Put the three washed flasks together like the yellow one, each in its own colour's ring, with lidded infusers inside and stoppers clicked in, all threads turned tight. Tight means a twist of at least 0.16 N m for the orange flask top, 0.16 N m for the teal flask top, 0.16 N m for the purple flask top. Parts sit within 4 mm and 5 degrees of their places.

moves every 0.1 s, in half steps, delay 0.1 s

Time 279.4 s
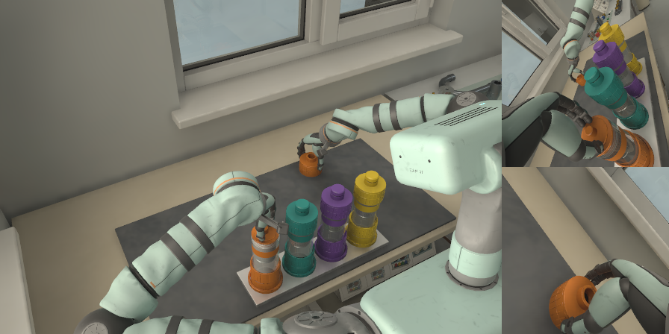C541 R537710503499600500438500578060t513503604i518575605m503576605e615639457 L502673405503600500471501404030t513482604i518441605m504437605e445650332

R501444496501496498500 L498470499499498494500i500501500m500504500
R500424490501492498500 L496470499496498488500t500505500i500495500m500498500
R497406480500488500500 L485474504495498479500t500511500i500489500m500492500
R492400470500486500500t501511500i499496500m501494499 L475482507492496473500t500516500i500484500m500486500
R487402459500484500500 L470494508490496469500t500518500i500483500m500483500
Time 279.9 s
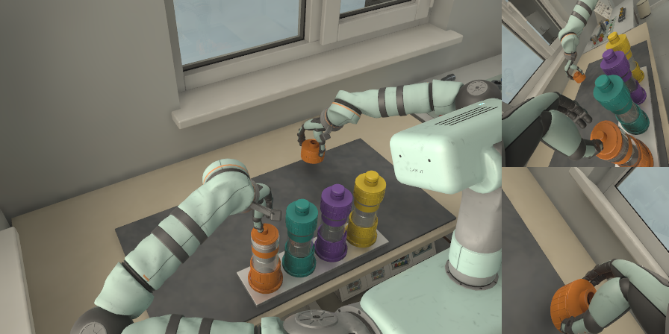C541 R536694501500600501434500575058t513504604i518573605m503576605e618630456 L501666406512599498472501404032t513483604i518438605m504438605e445648331

R483408448498482499500 L467502509490496469500t500518500i500483500m500483500
R479414436498480499500 L470510508492494470500t500512500e501536488
R476422429497480500500 L474516506493494468500
R475428424499480502500 L479520502491496467500
R473434420500480500500 L486522500490496469500
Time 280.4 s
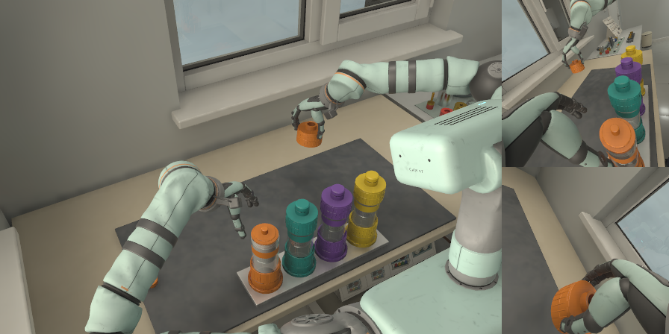C541 R531670487500600500422500562058t514504604i518572605m503576605e620617452 L493668408542590491477501403076t513505605i518416605m504417605e445655325

R474442415498478499500 L491526499492496470500
R472448412498478499500 L495530497493496468500
R470454408500480500500 L498532496493496468500
R470458408500480500500 L499532494493496468500
R468464406499478502500 L502530494495496472500
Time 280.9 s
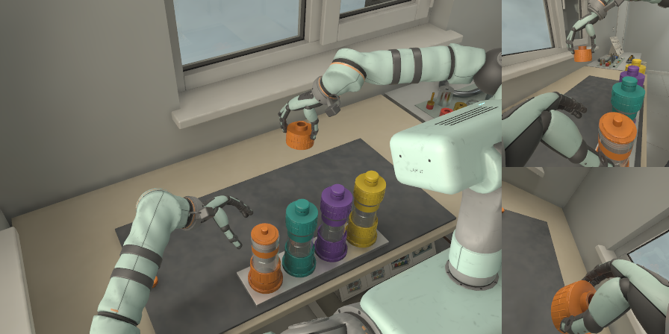C541 R522655463500600501411500545058t514504604i518572605m503576605e617609447 L491675408568572486480500402077t513505605i518416605m504416605e446666321

R468472404499478502500 L501528496495496477500
R471476403500480500500 L500520497496498482500
R469484402498480499500 L500512500498498489500
R469492402497480500500
R469500402499482502500
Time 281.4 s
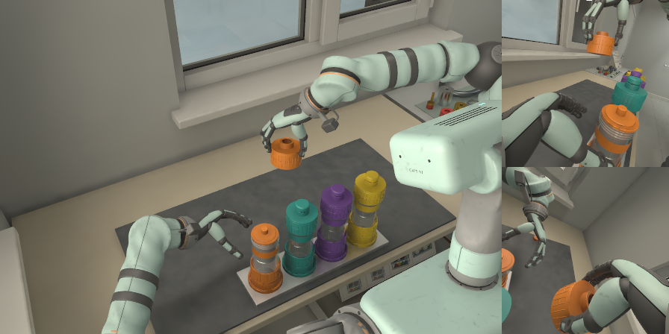C541 R513648437501600501404500527058t514504604i518572605m503576605e609603443 L490682407582556486483500401077t513505605i518416605m504416605e448674319

R469512402500482500500t499510500
R471522406500482500500
R476532419499484502500
R481540437499488502500
R487536459 L503498500
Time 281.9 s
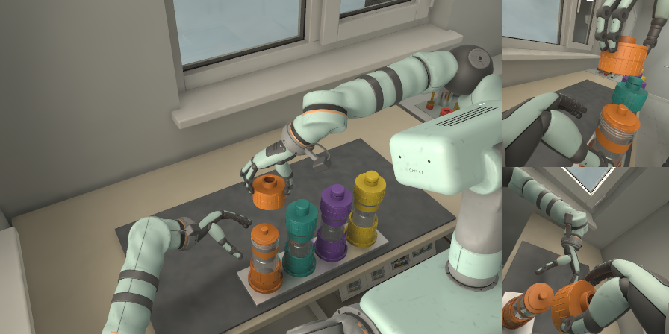C541 R504653411501600501401501510058t513504604i518572605m503576605e595603437 L490682407582556486483500401077t513505605i518416605m504416605e448674319

R496524478500496500500
R503510490
R504502498499500502500
hold
hold
